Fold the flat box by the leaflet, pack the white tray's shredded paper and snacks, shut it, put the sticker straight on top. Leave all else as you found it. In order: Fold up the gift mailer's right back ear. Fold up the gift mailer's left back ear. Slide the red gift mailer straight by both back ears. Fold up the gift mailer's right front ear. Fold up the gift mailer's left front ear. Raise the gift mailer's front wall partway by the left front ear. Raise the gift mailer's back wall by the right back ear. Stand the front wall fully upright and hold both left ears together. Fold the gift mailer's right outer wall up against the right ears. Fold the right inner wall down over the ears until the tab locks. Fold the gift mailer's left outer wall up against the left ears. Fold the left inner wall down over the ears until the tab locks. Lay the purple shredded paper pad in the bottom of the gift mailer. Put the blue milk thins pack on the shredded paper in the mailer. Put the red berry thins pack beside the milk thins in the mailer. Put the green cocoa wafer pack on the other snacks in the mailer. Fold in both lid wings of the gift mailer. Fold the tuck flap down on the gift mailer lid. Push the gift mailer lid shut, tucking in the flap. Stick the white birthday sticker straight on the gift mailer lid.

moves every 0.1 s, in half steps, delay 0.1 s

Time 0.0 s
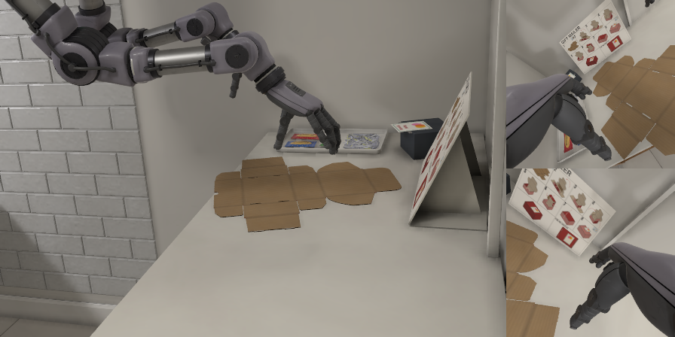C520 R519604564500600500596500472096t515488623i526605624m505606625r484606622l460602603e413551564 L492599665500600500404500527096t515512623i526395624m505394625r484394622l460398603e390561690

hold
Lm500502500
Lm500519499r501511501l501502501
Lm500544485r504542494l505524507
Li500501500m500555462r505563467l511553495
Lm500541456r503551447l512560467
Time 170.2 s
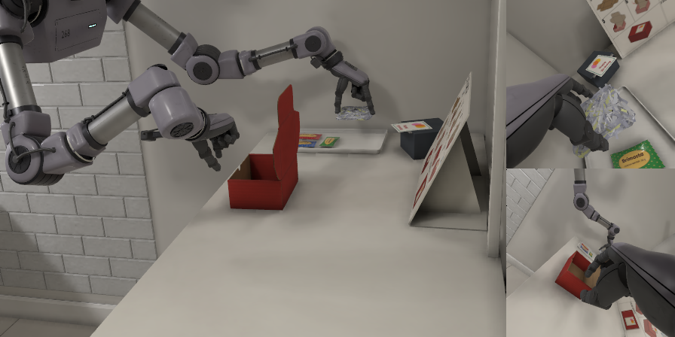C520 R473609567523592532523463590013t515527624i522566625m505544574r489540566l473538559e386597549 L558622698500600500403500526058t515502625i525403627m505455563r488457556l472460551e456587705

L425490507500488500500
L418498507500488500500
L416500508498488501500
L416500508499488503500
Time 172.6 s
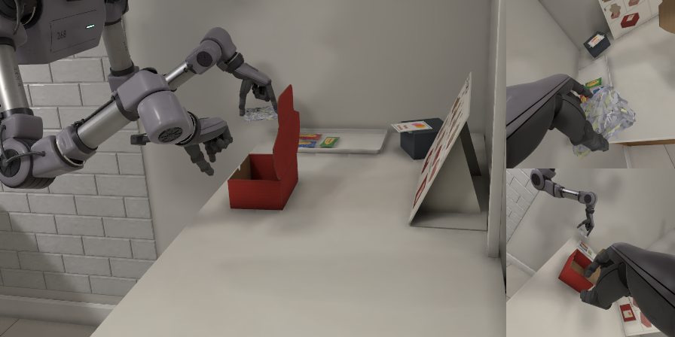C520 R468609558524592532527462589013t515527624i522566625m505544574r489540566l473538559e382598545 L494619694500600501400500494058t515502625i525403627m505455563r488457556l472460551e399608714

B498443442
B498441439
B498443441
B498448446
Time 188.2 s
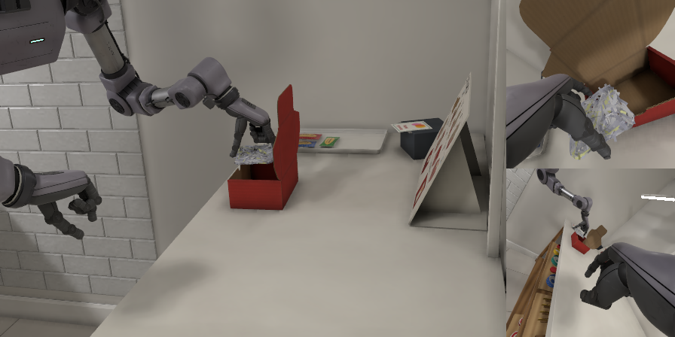C520 R422609496532592523551463577013t515527624i522566625m505544574r489540566l473538559e334597507 L491629634500600500400500508063t515508624i525401626m505457574r489460566l473462559e405599687

Li500505500
Lt500501500i500501500
Lt500496502i500504501m500500498r500500499l500500499
Lt500493503i499507502m500500497r500500497l500500497
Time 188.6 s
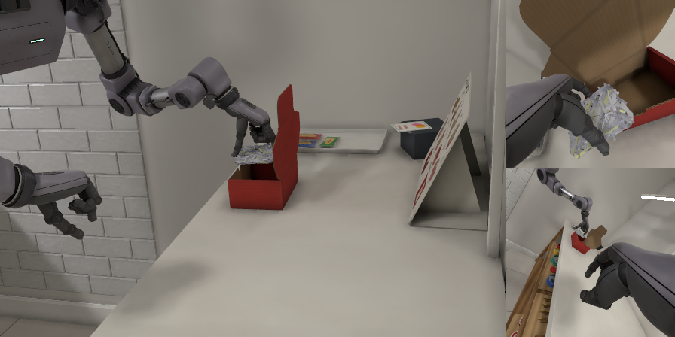C520 R422609496532592523551463577013t515527624i522566625m505544574r489540566l473538559e334597507 L491629634500600500400500508060t515506624i525404625m505457574r489460566l473462559e405599687

Lm500500497
Lt500494501i499508501m500500497r500500497
Lm500500497r500500497l500500498
Lt501494501m500500497l500500498
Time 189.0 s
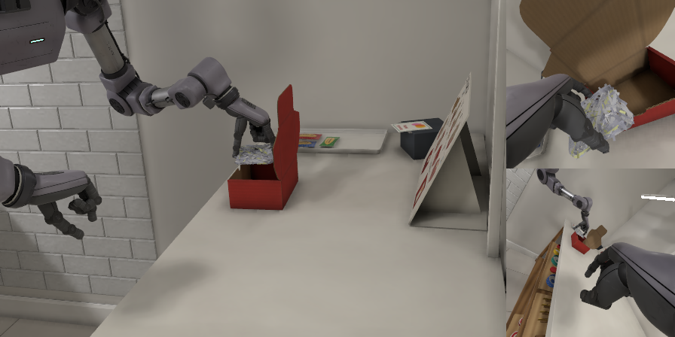C520 R422609496532592523551463577013t515527624i522566625m505544574r489540566l473538559e334597507 L491629634500600500400500508058t514504625i525406626m505457570r489460563l473462557e405599687

Lm500500497r500500497l500500498
L500496500m500500497l500500498
L499486498500502500500m500500497r500499497l500499498
L503480491500504500500
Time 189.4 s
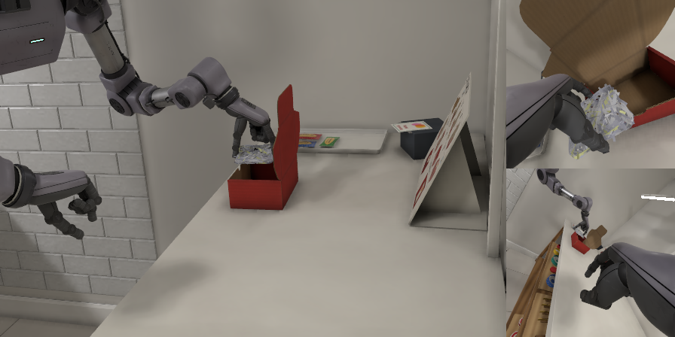C520 R422609496532592523551463577013t515527624i522566625m505544574r489540566l473538559e334597507 L491628634500600500400500508057t515504625i525406626m505456567r489460560l473462554e405599687

L507478478500510500500m500500497r500499498l500499498
L512482463500516500500
L512488453500520500500m500499498r500499498l500499499
L513494451500520500500
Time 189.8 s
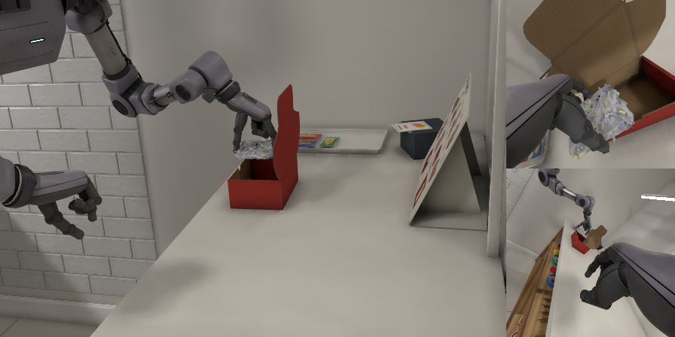C520 R422609496532592523551463577013t515527624i522566625m505544574r489540566l473538559e334598507 L492624629500600500401500515057t515504625i525406626m505456564r488459557l473461552e407600683

L513500451500520500500
L512504453500520500500
L513506455500518500500
L510506465499514498500
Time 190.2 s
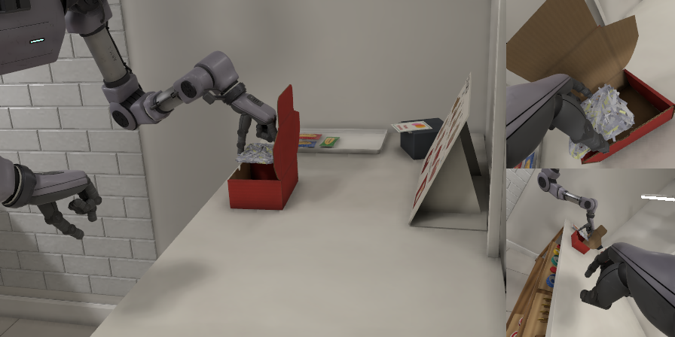C520 R422609496532592523551463577013t515527624i522566625m505544574r489540566l473538559e334598507 L495624618500600500405500531058t515504625i525406626m505456563r488458556l472461552e410606667

hold
L501500497500502500500
hold
hold
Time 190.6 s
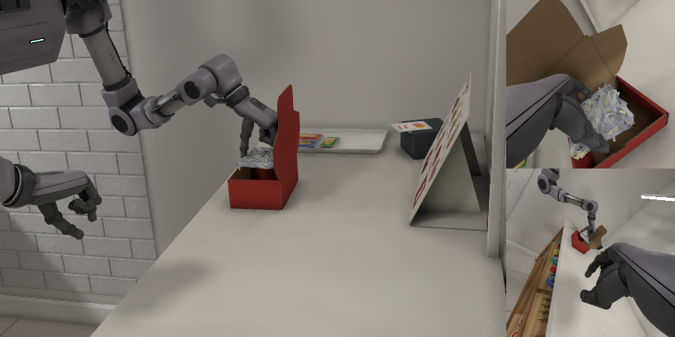C520 R422609496532592523551463577013t515527624i522566625m505544574r489540566l473538559e334598507 L496625614500600500407500536058t515504625i525406626m505456563r488458556l472461552e410607665

L502520499
L502540499
L502552499
L502554499
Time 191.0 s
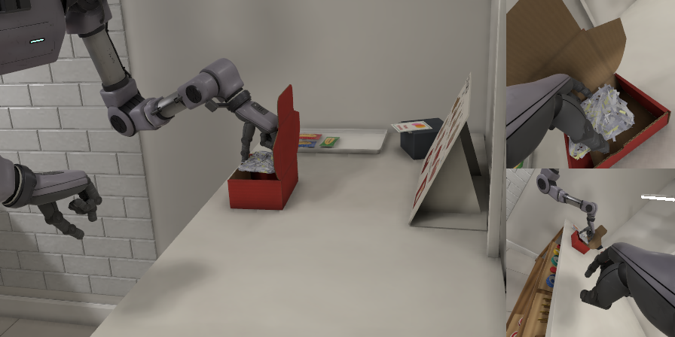C520 R422609496532592523551463577013t515527624i522566625m505544574r489540566l473538559e334598507 L496629614500600500407500536058t515504625i525406626m505456563r488458556l472461552e409607664

L500556500
L500554500
L500540500
L500524500
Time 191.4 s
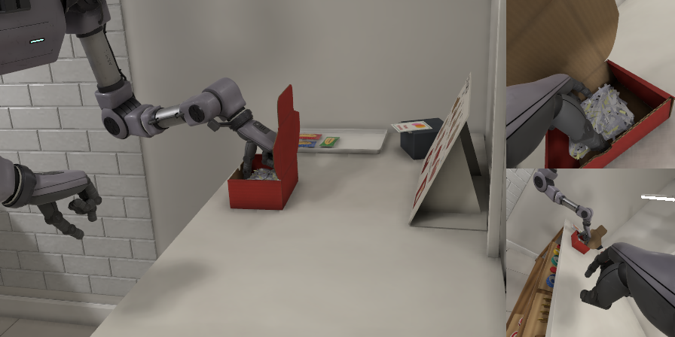C520 R422609496532592523551463577013t515527624i522566625m505544574r489540566l473538559e334597507 L496640614500600500407500536058t515504625i525406626m505456563r488458556l472461552e405608663

L500516500
L500514500
L500510500
hold
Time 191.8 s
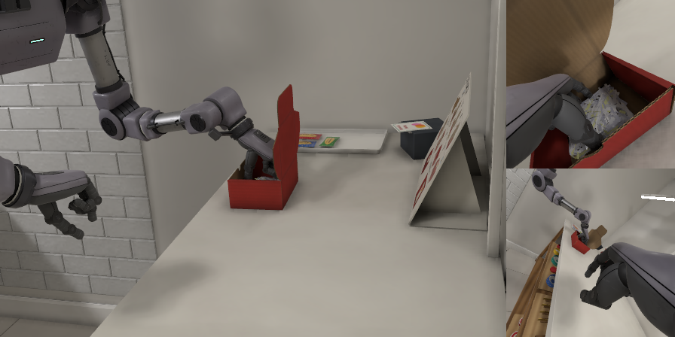C520 R422609496532592523551463577013t515527624i522566625m505544574r489540566l473538559e334597507 L496645614500600500407500536058t515504625i525406626m505456563r488458556l472461552e403608662

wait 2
Lt500497501i500503501
Lt500501500i500501500
Li500499500
hold
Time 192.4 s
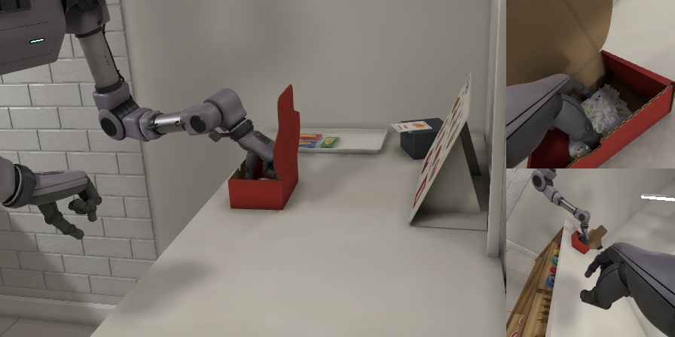C520 R422609496532592523551463577013t515527624i522566625m505544574r489540566l473538559e334597507 L496645614500600500407500536060t514506625i525406626m505456563r488458556l472461552e403608662

Lt501500500i500499500
Lt500501500i500499500
Lt500503499i500497500
hold
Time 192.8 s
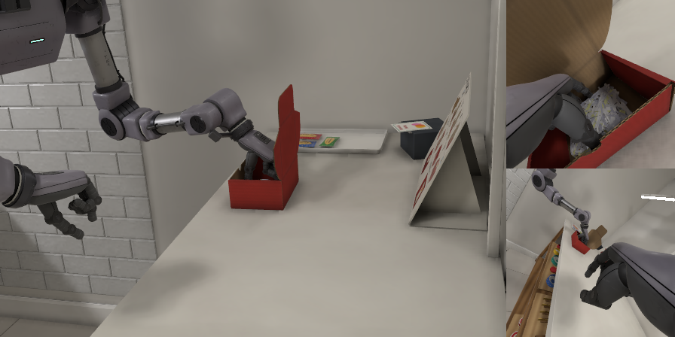C520 R422609496532592523551463577013t515527624i522566625m505544574r489540566l473538559e334597507 L496645614500600500407500536061t515506625i525404626m505456563r488458556l472461552e403608662

Lt500501500
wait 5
L500498500
L500494500
L500486500
